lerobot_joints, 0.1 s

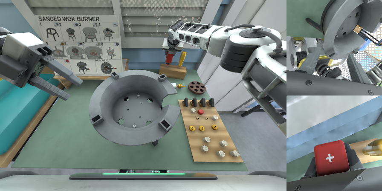R joints 90 9 -106 35 77 -54 48, 732 -180 165, 56 -14 -81, -23 -97 1, 42. L joints 50 76 -29 126 130 -88 62, 288 198 303, -16 -65 -74, 22 -76 61, 58. Torso joints 418. Base. Head 0 52. Camera 115 0 496, 61 0 -79, 0 -100 0
{"right_j1.pos": 89.8, "right_j2.pos": 9.2, "right_j3.pos": -106.2, "right_j4.pos": 34.6, "right_j5.pos": 77.2, "right_j6.pos": -54.4, "right_j7.pos": 47.5, "right_grip.pos": 38, "left_j1.pos": 49.7, "left_j2.pos": 76.1, "left_j3.pos": -28.5, "left_j4.pos": 125.8, "left_j5.pos": 130.0, "left_j6.pos": -87.9, "left_j7.pos": 62.0, "left_grip.pos": 53, "t1.pos": 418.0, "forward.pos": 0.0, "left.pos": 0.0, "turn_left.pos": 0.0, "pan.pos": 0.0, "tilt.pos": 52.0}

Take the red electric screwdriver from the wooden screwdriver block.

{"right_j1.pos": 89.9, "right_j2.pos": 9.2, "right_j3.pos": -106.1, "right_j4.pos": 34.7, "right_j5.pos": 77.2, "right_j6.pos": -54.6, "right_j7.pos": 47.6, "right_grip.pos": 29, "left_j1.pos": 49.6, "left_j2.pos": 76.2, "left_j3.pos": -28.5, "left_j4.pos": 125.9, "left_j5.pos": 130.1, "left_j6.pos": -87.9, "left_j7.pos": 62.0, "left_grip.pos": 53, "t1.pos": 418.1, "forward.pos": -0.2, "left.pos": 0.0, "turn_left.pos": 0.0, "pan.pos": 0.1, "tilt.pos": 51.9}
